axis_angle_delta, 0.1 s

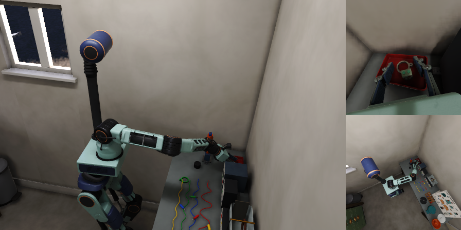R 781 234 40, 76 23 -61, 29 -96 0, 66. Base. Camera 473 -1111 1186, -8 85 -52, 99 12 4

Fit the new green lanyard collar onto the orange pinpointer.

position: -2.0 -0.8 2.0; rotation: 0.10 0.43 -0.90 2.3; gripper: 6.3
base: 0.0 0.0 0.0
